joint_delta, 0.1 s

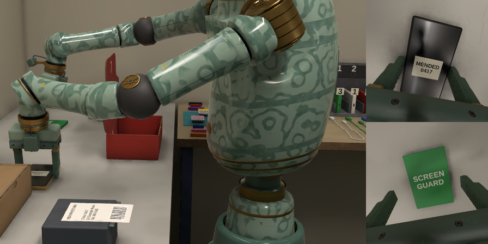R joints 76 49 -75 61 98 -84 48, 612 -437 862, 20 -4 -98, -19 -98 0, 109. L joints 67 7 -62 54 91 -103 -26, 579 60 816, -2 -14 -99, -99 12 0, 74. Torso joints 312. Base. Camera 401 1307 1260, -13 -96 -25, -99 13 2

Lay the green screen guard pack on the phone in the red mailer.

R500500500501500500500500 L503504501511505492509497 B500500500
